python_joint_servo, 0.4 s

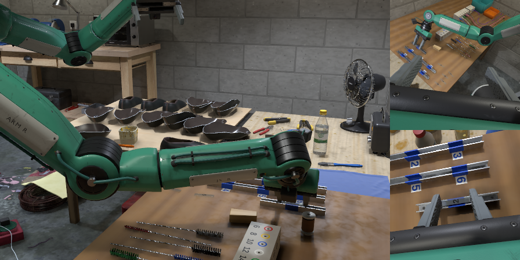R joints 43 7 12 53 34 -80 112, 801 -287 29, 40 52 -76, 79 -62 -1, 49. L joints 61 38 -36 100 112 -79 140, 585 108 417, -5 -88 -47, -100 7 -2, 110. Torso joints 706. Camera 315 -1065 479, 29 91 -30, 95 -30 0
right.servo_j([0.753, 0.126, 0.218, 0.918, 0.598, -1.393, 1.961])
right.gripper.move(0.049)
left.servo_j([1.068, 0.666, -0.629, 1.744, 1.957, -1.384, 2.451])
left.gripper.move(0.110)
torso.move(0.706)

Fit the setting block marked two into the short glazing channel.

right.servo_j([0.750, 0.127, 0.219, 0.918, 0.599, -1.392, 1.957])
right.gripper.move(0.039)
left.servo_j([1.068, 0.666, -0.629, 1.743, 1.957, -1.385, 2.451])
